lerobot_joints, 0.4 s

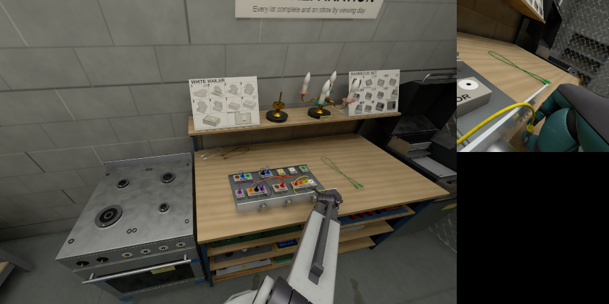R joints 51 74 54 -25 -23 51, 473 -536 31, 32 -18 -93, 18 -95 25, 0, tips 15 39 121, 16 61 122, 6 35 84, -8 30 75, -17 31 66. Torso joints 692. Base. Camera 37 149 826, 77 -18 -61, -23 -97 0
{"j1.pos": 50.7, "j2.pos": 74.1, "j3.pos": 54.3, "j4.pos": -25.4, "j5.pos": -23.3, "j6.pos": 50.7, "grip.pos": 0, "thumb_x.pos": 15.4, "thumb_y.pos": 39.3, "thumb_z.pos": 121.3, "index_x.pos": 16.1, "index_y.pos": 61.2, "index_z.pos": 122.0, "middle_x.pos": 6.5, "middle_y.pos": 35.1, "middle_z.pos": 84.0, "ring_x.pos": -8.2, "ring_y.pos": 30.4, "ring_z.pos": 74.6, "little_x.pos": -17.0, "little_y.pos": 31.3, "little_z.pos": 66.0, "t1.pos": 692.4, "forward.pos": 0.0, "left.pos": 0.0, "turn_left.pos": 0.0}

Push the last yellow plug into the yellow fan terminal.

{"j1.pos": 50.7, "j2.pos": 75.1, "j3.pos": 51.6, "j4.pos": -24.4, "j5.pos": -24.2, "j6.pos": 49.6, "grip.pos": 0, "thumb_x.pos": 17.1, "thumb_y.pos": 50.1, "thumb_z.pos": 117.0, "index_x.pos": 17.7, "index_y.pos": 50.4, "index_z.pos": 119.2, "middle_x.pos": 6.4, "middle_y.pos": 33.3, "middle_z.pos": 78.2, "ring_x.pos": -8.1, "ring_y.pos": 28.8, "ring_z.pos": 68.4, "little_x.pos": -16.4, "little_y.pos": 30.2, "little_z.pos": 59.3, "t1.pos": 692.4, "forward.pos": -0.1, "left.pos": 0.0, "turn_left.pos": 0.0}
